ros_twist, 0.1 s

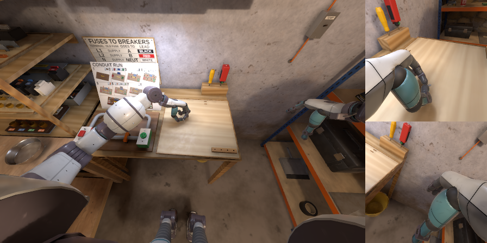R 499 -485 1061, 0 0 -100, 100 1 0, 119, tips 21 -14 152, 30 130 154, 6 130 155. L 587 48 895, -33 -30 -89, -68 73 1, 0, tips 24 -44 133, 27 -67 135, 9 -55 85. Base. Head 6 54. Camera 128 7 1517, 58 6 -81, 10 -100 0

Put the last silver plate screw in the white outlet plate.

right_twist: {linear: {x: 0.000, y: 0.000, z: 0.000}, angular: {x: 0.00, y: 0.00, z: 0.00}}
right_gripper: {position: 0.119}
right_thumb: {thumb_x: 0.000, thumb_y: 0.000, thumb_z: 0.000}
right_index: {index_x: 0.000, index_y: 0.000, index_z: 0.000}
right_middle: {middle_x: 0.000, middle_y: 0.000, middle_z: 0.000}
left_twist: {linear: {x: -0.008, y: 0.022, z: 0.039}, angular: {x: 0.27, y: -0.19, z: -0.40}}
left_gripper: {position: 0.000}
left_thumb: {thumb_x: 0.000, thumb_y: 0.000, thumb_z: 0.000}
left_index: {index_x: 0.000, index_y: 0.000, index_z: 0.000}
left_middle: {middle_x: 0.000, middle_y: 0.000, middle_z: 0.000}
cmd_vel: {linear: {x: 0.000, y: 0.000}, angular: {z: 0.00}}
head: {pan: 0.00, tilt: 0.00}
